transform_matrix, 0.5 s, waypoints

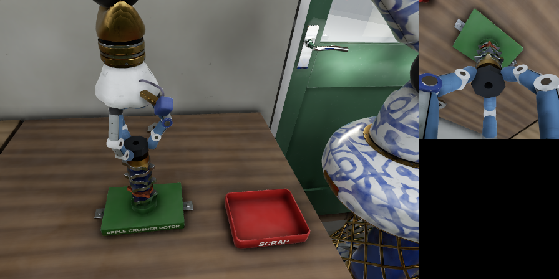R 621 15 184, 1 0 -100, 99 11 1, 36, tips 0 -26 147, 22 13 146, -22 14 146. Base. Camera 562 389 478, -15 -78 -61, -99 14 6
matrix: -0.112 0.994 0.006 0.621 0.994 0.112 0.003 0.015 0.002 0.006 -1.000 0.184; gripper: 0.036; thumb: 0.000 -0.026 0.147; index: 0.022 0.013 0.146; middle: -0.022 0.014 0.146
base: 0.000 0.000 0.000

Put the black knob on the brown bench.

matrix: -0.952 0.307 0.003 0.621 0.307 0.952 -0.002 0.015 -0.003 -0.001 -1.000 0.184; gripper: 0.021; thumb: 0.000 -0.009 0.140; index: 0.005 0.001 0.137; middle: -0.005 0.001 0.137
base: 0.000 0.000 -0.001
